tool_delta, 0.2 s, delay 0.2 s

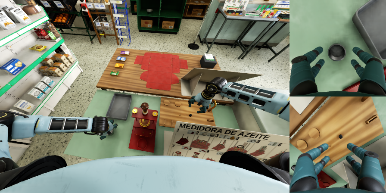R 341 580 296, -1 100 -1, 70 0 -72, 44, tips 18 -30 131, 19 30 131, -19 30 131, -19 -30 131. L -246 670 169, -15 98 14, 69 0 72, 71, tips 19 44 131, 19 -43 131, -19 -43 131, -19 44 131. Base. Camera 730, 0 84 55, 100 0 0

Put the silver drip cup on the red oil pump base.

R520515514500501487499t500500500i500500500m500500500r500500500 L500500500500500500501t500500500i500500500m500500500r500500500 B500500500
